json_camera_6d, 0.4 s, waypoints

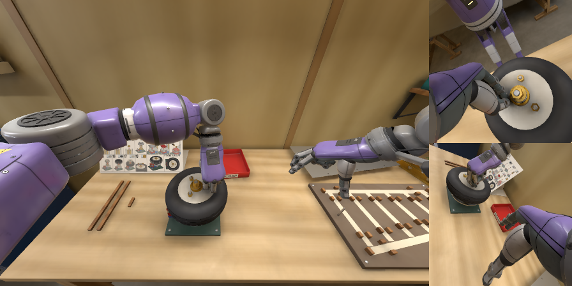R 266 97 371, 0 82 57, -71 -40 58, 96, tips 15 -12 123, 23 106 124, 6 106 125, -10 40 66. L -21 127 458, -6 65 76, -19 -75 63, 0, tips 23 -42 123, 24 -57 125, 6 -54 124, -10 -43 56. Base. Head 0 34. Camera 1359, 0 -83 -56
{"right": {"position": [0.266, 0.097, 0.371], "rotation": [-0.706, 0.403, -0.583, -0.709, -0.399, 0.582], "gripper": 0.096, "thumb": [0.015, -0.012, 0.123], "index": [0.023, 0.106, 0.124], "middle": [0.006, 0.106, 0.125], "ring": [-0.010, 0.040, 0.066]}, "left": {"position": [-0.021, 0.127, 0.458], "rotation": [-0.981, 0.104, -0.164, -0.186, -0.750, 0.635], "gripper": 0.000, "thumb": [0.023, -0.042, 0.123], "index": [0.024, -0.057, 0.125], "middle": [0.006, -0.054, 0.124], "ring": [-0.010, -0.043, 0.056]}, "base": [0.000, 0.000, 0.000], "head": [0.001, 0.600]}

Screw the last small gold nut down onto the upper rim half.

{"right": {"position": [0.266, 0.097, 0.372], "rotation": [-0.706, 0.403, -0.583, -0.709, -0.399, 0.582], "gripper": 0.096, "thumb": [0.015, -0.012, 0.123], "index": [0.023, 0.106, 0.125], "middle": [0.007, 0.107, 0.125], "ring": [-0.010, 0.040, 0.066]}, "left": {"position": [-0.021, 0.130, 0.457], "rotation": [-0.995, 0.055, -0.079, -0.093, -0.759, 0.644], "gripper": 0.000, "thumb": [0.015, -0.050, 0.120], "index": [0.022, -0.049, 0.122], "middle": [0.006, -0.051, 0.122], "ring": [-0.010, -0.043, 0.056]}, "base": [0.000, 0.000, 0.000], "head": [0.001, 0.600]}
